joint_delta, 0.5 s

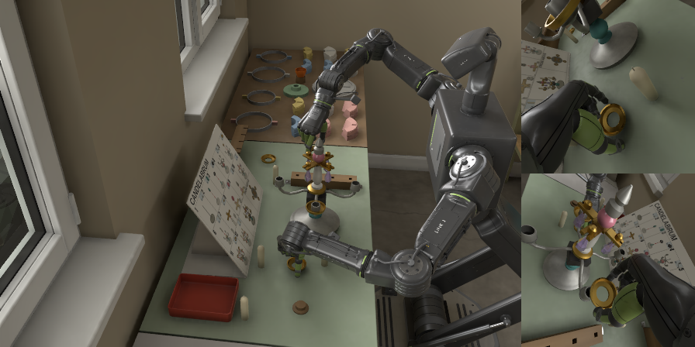R joints 115 42 -109 109 105 -46 4, 457 -68 202, 0 0 -100, 50 87 0, 34, tips 15 13 124, 15 79 125, 6 45 63, -11 43 56, -22 41 51. L joints 53 54 -56 85 101 -70 -62, 485 259 15, 0 0 -100, -16 99 0, 47, tips 15 -4 124, 15 -90 125, 6 -44 74, -10 -41 66, -21 -39 59. Torso joints 331. Base. Camera 418 1376 1106, 12 -81 -57, -99 -14 -2

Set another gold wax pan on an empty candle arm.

R491487498499484513516485t501516498i502485498m500500500r500500500l500500500 L500500500500500500500501t501501500i500499500m500500500r500500499l499500500 B500500500
